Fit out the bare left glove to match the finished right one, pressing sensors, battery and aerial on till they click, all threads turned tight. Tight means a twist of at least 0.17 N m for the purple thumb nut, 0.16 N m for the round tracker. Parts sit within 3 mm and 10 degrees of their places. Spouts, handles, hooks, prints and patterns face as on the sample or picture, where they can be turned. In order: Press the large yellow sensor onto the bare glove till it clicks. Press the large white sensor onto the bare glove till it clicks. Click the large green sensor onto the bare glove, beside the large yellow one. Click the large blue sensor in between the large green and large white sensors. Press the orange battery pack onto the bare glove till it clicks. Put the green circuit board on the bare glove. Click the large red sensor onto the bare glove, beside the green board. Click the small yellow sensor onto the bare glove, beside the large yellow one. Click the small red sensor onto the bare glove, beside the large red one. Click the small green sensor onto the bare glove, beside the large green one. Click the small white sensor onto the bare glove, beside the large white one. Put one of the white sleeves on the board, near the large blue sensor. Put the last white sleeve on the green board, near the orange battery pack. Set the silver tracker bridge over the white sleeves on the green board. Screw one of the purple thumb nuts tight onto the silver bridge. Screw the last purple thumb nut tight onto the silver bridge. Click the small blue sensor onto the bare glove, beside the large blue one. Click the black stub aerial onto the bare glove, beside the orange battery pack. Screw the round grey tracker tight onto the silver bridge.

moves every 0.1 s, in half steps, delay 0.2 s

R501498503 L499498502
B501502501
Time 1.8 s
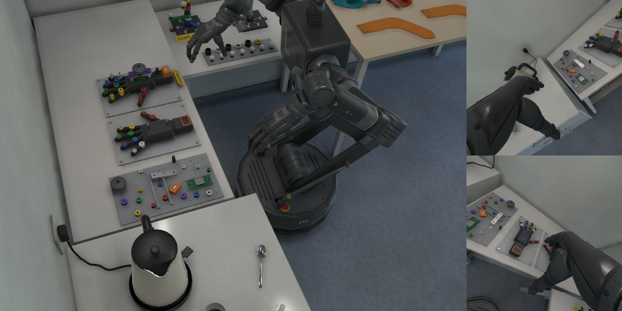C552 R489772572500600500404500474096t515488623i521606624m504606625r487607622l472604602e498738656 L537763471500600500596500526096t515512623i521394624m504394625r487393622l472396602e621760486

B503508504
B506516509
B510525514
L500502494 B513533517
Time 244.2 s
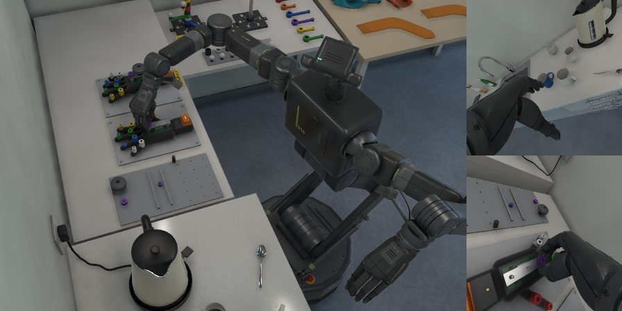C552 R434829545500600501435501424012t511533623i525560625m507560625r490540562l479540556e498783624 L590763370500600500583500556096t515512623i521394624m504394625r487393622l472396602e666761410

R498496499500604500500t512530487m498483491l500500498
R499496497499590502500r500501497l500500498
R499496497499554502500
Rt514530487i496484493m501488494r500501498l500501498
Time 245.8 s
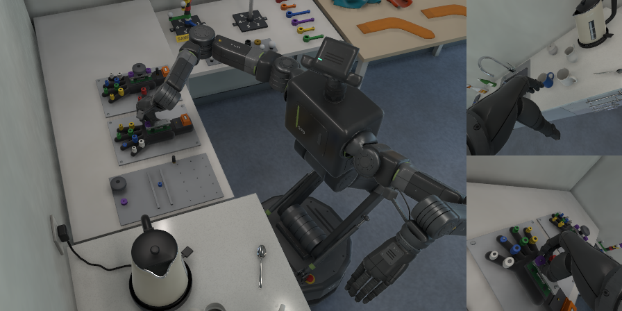C552 R435829546499600500428499570009t509534623i524560625m508557623r490543556l478542551e481781601 L590763370500600500583500555096t515512623i521394624m504394625r487393622l472396602e666761410

Rt512518494i498490496m498493497
R494496493498498499500t501502500i500499500m500499500
R494496493499476497500t500499500i500501500m501501500
R496498494499434497500t501499500i500501500m501502500
R498498495500398500500t502499500i500502500m500502500e546498575
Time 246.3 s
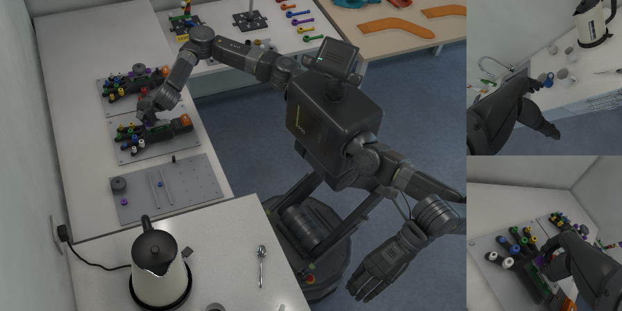C552 R435829545499600500427500569012t507532623i524561625m507558624r490543556l478542551e482781602 L590763370500600500583500556096t515512623i521394624m504394625r487393622l472396602e666761410

R500498496500380500500t502499500i500502500m500502500
R500498496500378500500t503495500i500505500m500506500r500498502l500499501
R501500498500384500500t505495500i500504500m499507500r500499504l501498505
R500498500498388499500t505497501m499507501r500497505l500499504
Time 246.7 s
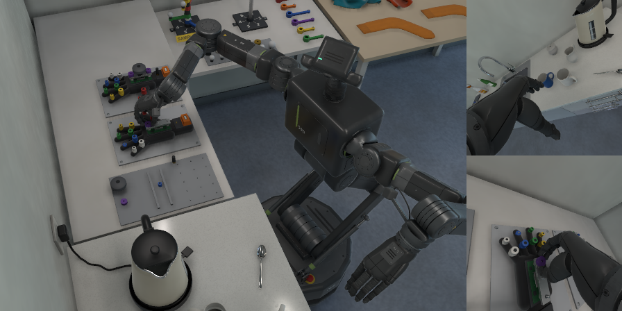C552 R434828545500600500400500509018t509529624i524564625m508562624r490543556l478542551e492781617 L590763370500600500583500556096t515512623i521394624m504394625r487393622l472396602e666761410

R499500502498398499500m499503501r500499506l500499503
R497498501498402499500m499500501l500500502
R497500501498406499500t501501500r500501503
R497500501498406499500m500499500r500500502l501500502
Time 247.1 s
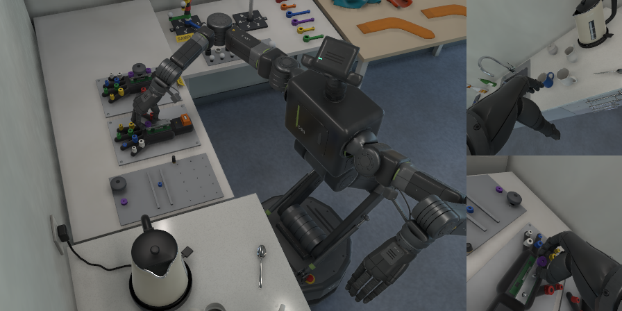C552 R434828544500600501419500441028t514526624i524567625m507569625r490540563l478540556e498782624 L590763370500600500583500556096t515512623i521394624m504394625r487393622l472396602e666761409

R498498499499414502500r500500502
R501498498499442502500l500500502
hold
R500500500500494500500l500500501
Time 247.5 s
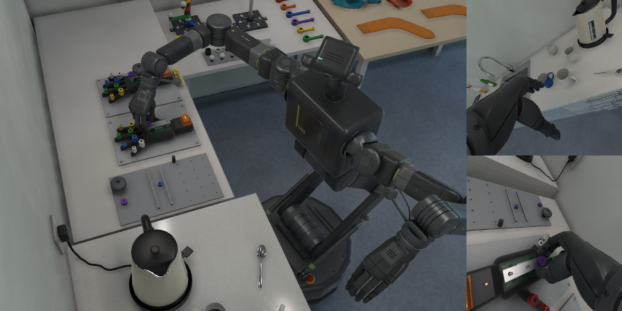C552 R434828545500600500467500406026t515526624i524567625m506568625r490540566l479540558e495783621 L590763370500600500583500556096t515512623i521394624m504394625r487393622l472396602e666761409

hold
hold
hold
hold
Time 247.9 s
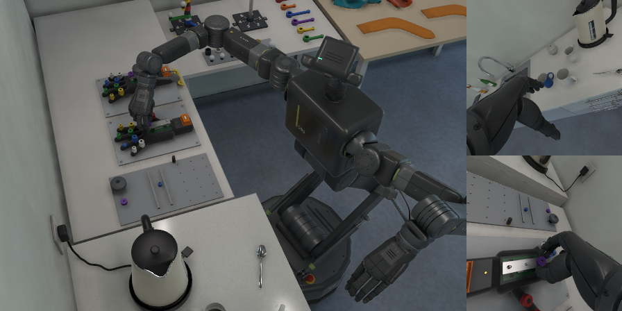C552 R434828544500600500473500404026t515526624i524567625m506568625r490540566l478540559e495783620 L590763370500600500583500556096t515512623i521394624m504394625r487393622l472396602e666761409

R500498500500502500500t500503500i500497500m500497500
R502498501500504500500t500505500i500495500m500495500
R501498503500506500500t500505500i500495500m500495500
R500500500500506500500t500499500i500494500m500495500
R498500499500506500500t500498500i500494500m500495500
R498500499500512500500t501508498i499497499m500497498
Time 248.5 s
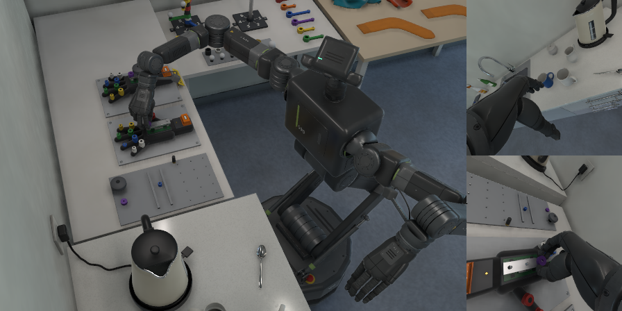C552 R434828545500600500469500405018t515529625i524562626m507563626r490540566l478540559e495783621 L590763370500600500583500556096t515512623i521394624m504394625r487393622l472396602e666761410

R499500502501538498500t502521494i498492497m499492496r500500497l501500498
R501500503500570500500t504532487i497487494m499487493
R500498500500588500500t504533486i497485493m499485492r500500497l501501497
R498498499500592500500t506531487i497484493m499484492r500500497
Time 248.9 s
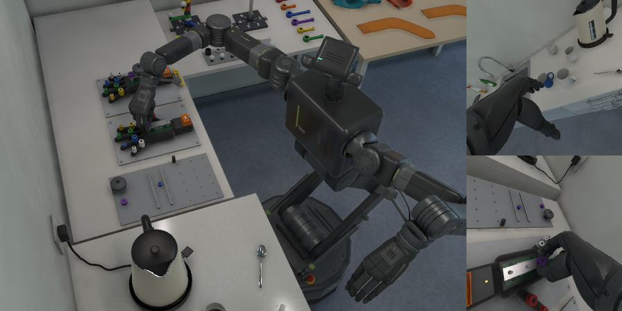C552 R434829545500600501447501415013t513532624i524560625m506561625r490540564l479540557e497783623 L590763370500600500583500556096t515512623i521394624m504394625r487393622l472396602e666761409

R496498500500594500500t509530487m499483492r500500497l500500498e489492494
R495498502500600500500t512530487r500500497l500500498
R494498504500606500500t516530487i497488495m499482491r500500497l500500498
R495498507502614501500
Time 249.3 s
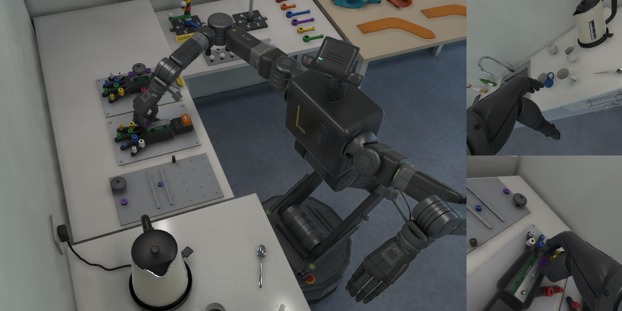C552 R435829544501600500408501462009t504535622i524555624m506562625r490540561l479540555e496782622 L590763369500600500583500556096t515512623i521394624m504394625r487393622l472396602e666761410

R495496507502620501500t521530487i497491496m500481490r500501497l500501498e440488426
R497496507502596501500
R499494502500552500500t522529487i496486494m501485493l500501498
Ri496483493m500487494r500501499
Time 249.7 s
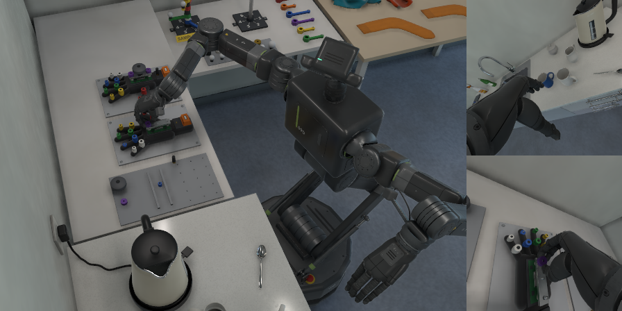C552 R434829545500600500406500533007t504537622i525558625m506558623r490541557l478541552e487781611 L590763370500600500583500555096t515512623i521394624m504394625r487393622l472396602e665761410

R500494494500502500500t512529487i497483494m500489495
hold
Rt511528488i495481493m499495498r499502499
Rt512525489i494482493m499495498r499501500
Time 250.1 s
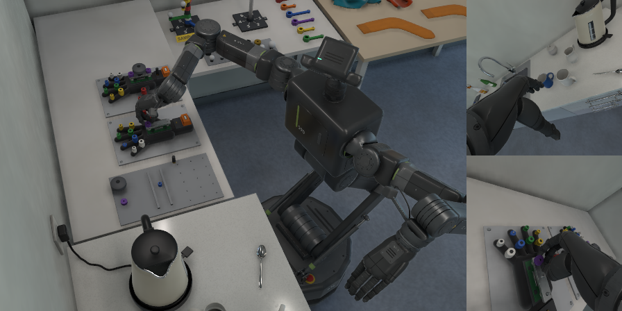C552 R435829546499600500409499540000t506542620i526559626m506549620r490542556l478542551e486780610 L590763370500600500583500555096t515512623i521394624m504394625r487393622l472396602e665761410

R498498489498496499500t511515495i495488496m500501501r500499502l500499501
R498498489499484497500t510497501i498499498m501512503r500498506l501498505
R498500489499444497500t510485503i499506499m501518504r500497506l500499505
R495500490501406498500t510484503i498507499m501518504r500499507l500499504
